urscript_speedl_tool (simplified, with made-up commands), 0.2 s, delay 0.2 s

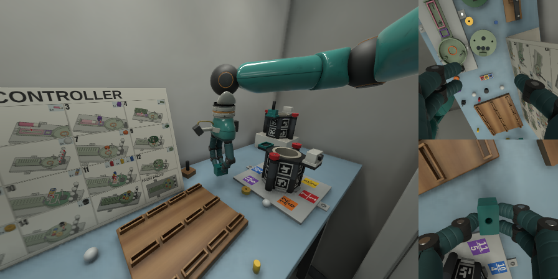R 36 217 368, -1 100 0, -39 0 92, 16, tips 0 -17 144, 12 17 146, -12 17 146. L -380 -1 47, 0 100 0, -28 0 96, 62, tips 0 40 145, 12 -39 146, -12 -39 146. Base. Head -46 20. Camera 290, 0 34 94, 100 0 0

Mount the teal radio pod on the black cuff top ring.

right: speedl(in_tool([-0.105, -0.003, -0.188, -0.01, 0.00, -0.18]), a=5)
right: rq_move(252)
right: set_thumb([0.000, 0.000, 0.000])
right: set_index([0.000, 0.000, 0.000])
right: set_middle([0.000, 0.000, 0.000])
left: speedl(in_tool([0.000, 0.000, 0.000, 0.00, 0.00, 0.00]), a=5)
left: rq_move(128)
left: set_thumb([0.000, 0.000, 0.000])
left: set_index([0.000, 0.000, 0.000])
left: set_middle([0.000, 0.000, 0.000])
set_base([0.000, 0.000, 0.00])
set_head([0.00, 0.00])
